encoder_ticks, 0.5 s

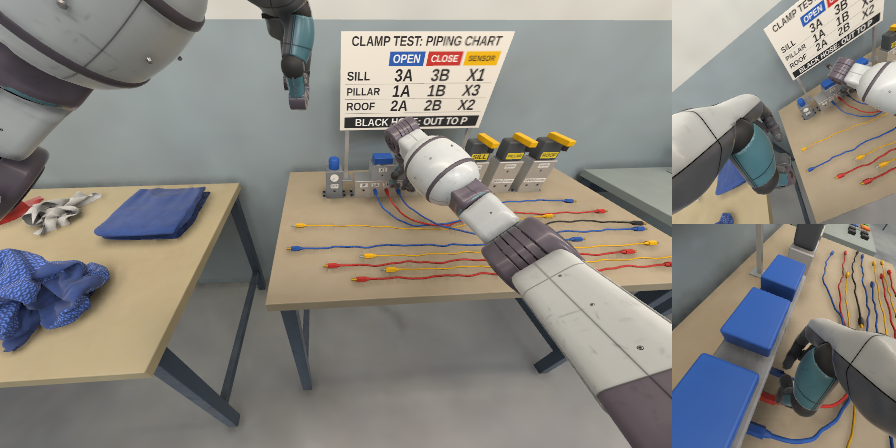R joints 94 24 -47 58 28 -100 115, 985 -305 52, 26 26 -93, -3 -96 -28, 3, tips 22 41 133, 27 73 136, 9 55 79. L joints 122 29 -56 113 67 -115 70, 656 23 429, 0 0 -100, -100 0 0, 13, tips 24 -34 133, 26 -81 135, 8 -55 93. Torso joints 419. Base. Head -4 40. Camera 228 -5 531, 76 -5 -64, -7 -100 0
3119,2319,1519,2712,2369,915,3352,3,22,41,133,27,73,136,9,55,79,3431,2373,1416,3335,2809,741,2847,13,24,-34,133,26,-81,135,8,-55,93,419,0,0,2048,2002,2503

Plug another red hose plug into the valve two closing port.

3036,2443,1510,3035,2420,892,3296,14,24,33,133,26,82,135,9,54,92,3433,2373,1416,3334,2809,741,2846,13,24,-34,134,26,-81,135,8,-55,93,418,0,0,2048,2002,2503
